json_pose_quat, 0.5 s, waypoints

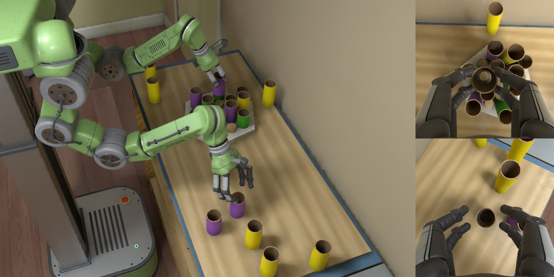R 471 -421 123, 24 -40 -88, -86 -51 0, 56, tips 19 -36 147, 18 36 146, -18 36 147, -18 -36 146. L 572 34 174, 42 1 -91, 1 -100 0, 30, tips 18 22 146, 18 -23 146, -18 -23 146, -18 21 146. Base. Camera 146 -1099 1165, 22 64 -74, 95 -32 0
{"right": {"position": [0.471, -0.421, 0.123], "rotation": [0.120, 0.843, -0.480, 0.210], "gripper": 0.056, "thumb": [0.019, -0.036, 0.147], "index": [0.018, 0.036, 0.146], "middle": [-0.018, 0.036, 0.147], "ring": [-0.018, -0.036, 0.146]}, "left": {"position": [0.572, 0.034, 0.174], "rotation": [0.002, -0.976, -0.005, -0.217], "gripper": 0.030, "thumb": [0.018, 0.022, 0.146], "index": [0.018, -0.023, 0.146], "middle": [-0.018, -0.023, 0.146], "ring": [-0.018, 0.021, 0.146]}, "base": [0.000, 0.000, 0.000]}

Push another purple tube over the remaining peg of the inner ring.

{"right": {"position": [0.469, -0.422, 0.092], "gripper": 0.041, "thumb": [0.019, -0.028, 0.147], "index": [0.018, 0.028, 0.146], "middle": [-0.018, 0.028, 0.147], "ring": [-0.018, -0.028, 0.146]}, "left": {"position": [0.573, 0.034, 0.154], "rotation": [0.005, -0.975, -0.004, -0.222], "gripper": 0.015, "thumb": [0.018, 0.011, 0.143], "index": [0.018, -0.009, 0.142], "middle": [-0.018, -0.006, 0.141], "ring": [-0.018, 0.007, 0.141]}}
